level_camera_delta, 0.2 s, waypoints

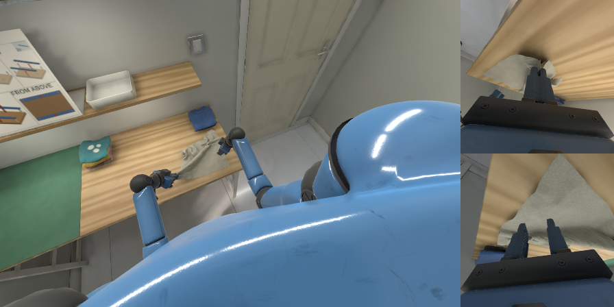R -54 788 468, -39 91 16, -38 0 -92, 36. L -292 769 295, 25 85 46, -88 0 47, 3. Base. Camera 856, 0 87 49, 100 0 0

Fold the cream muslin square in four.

R511505472500500500500 L500500500500500500502 B500500500
